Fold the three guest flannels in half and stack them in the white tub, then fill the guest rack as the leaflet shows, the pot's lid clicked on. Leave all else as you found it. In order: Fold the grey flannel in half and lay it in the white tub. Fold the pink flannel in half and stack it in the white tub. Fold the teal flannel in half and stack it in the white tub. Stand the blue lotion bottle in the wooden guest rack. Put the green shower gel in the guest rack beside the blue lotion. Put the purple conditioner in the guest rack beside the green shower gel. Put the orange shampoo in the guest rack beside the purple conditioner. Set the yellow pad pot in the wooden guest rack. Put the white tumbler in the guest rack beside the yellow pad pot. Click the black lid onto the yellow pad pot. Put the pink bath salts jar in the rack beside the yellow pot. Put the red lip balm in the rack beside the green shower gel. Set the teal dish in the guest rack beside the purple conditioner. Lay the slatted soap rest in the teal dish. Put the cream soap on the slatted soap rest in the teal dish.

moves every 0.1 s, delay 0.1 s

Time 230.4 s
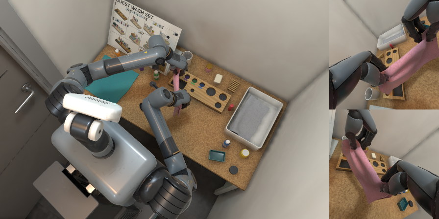C570 R514802371501600500590499544002t514537625i524555626m506556626r487548621e515774275 L512802412500600500401500510001t517461623i524443625m506443626r487450621e407756380

B505500492
B513500479
R502500500 L502501501 B523499464
L505502502 B532499451
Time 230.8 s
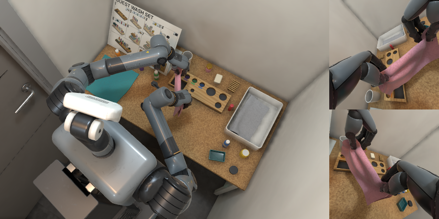C570 R517802371501600500591499542002t514537625i524555626m506556627r487548621e516774275 L516801412501600500401501513001t517461623i524443625m506443626r487450621e411756383

R506502501 B539498442
R504502500 L504502501 B544497434
R501501499500501501500 L502500499 B547497428
R500500498 B549497426
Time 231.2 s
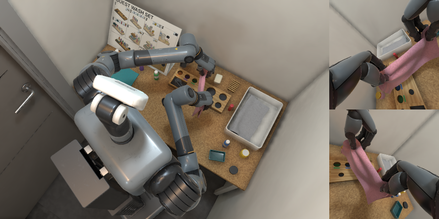C570 R548802368501600500597499523002t513537624i524555626m506556627r487548621e529774273 L556802408500600500405501532001t518461623i524443625m506443626r487450621e451756403

R500499498500500500500 B549496426
B548497428
B545497435
B539498444
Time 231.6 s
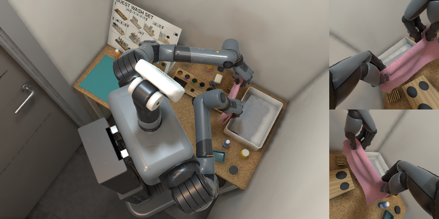C570 R581802358500600500600500501001t513537624i524555626m506556627r487548621e541774270 L597802395500600500415500552001t518461623i524443625m506443626r487450621e493756413

B532498452
B524499465
L496498500 B515499478
hold
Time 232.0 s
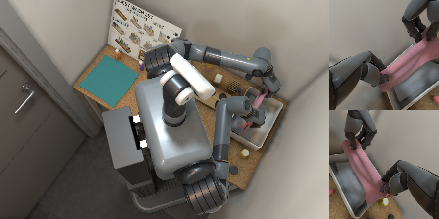C570 R600802348500600500599500487001t512537624i524555626m506556627r487548621e547774267 L621802383500600500422500563001t518461623i524443625m506443626r487450621e516756414

R496499502 L497498502
L497498502
R498499500
hold
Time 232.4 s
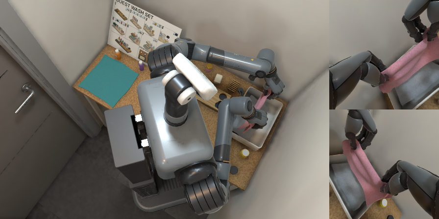C570 R599802348501600500599499487001t512537624i524555626m506556627r487548621e547774267 L620802383500600500422500563001t518461623i524443625m506443626r487450621e516756415

hold
hold
hold
hold
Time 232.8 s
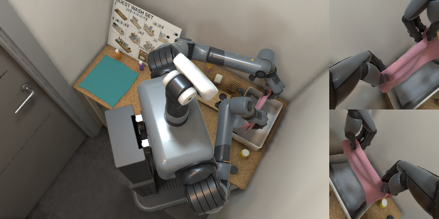C570 R600802348500600500599500487001t512537624i524555626m506556627r487548621e547774267 L621802383500600500423500563001t518461623i524443625m506443626r487450621e516756415

hold
hold
hold
hold
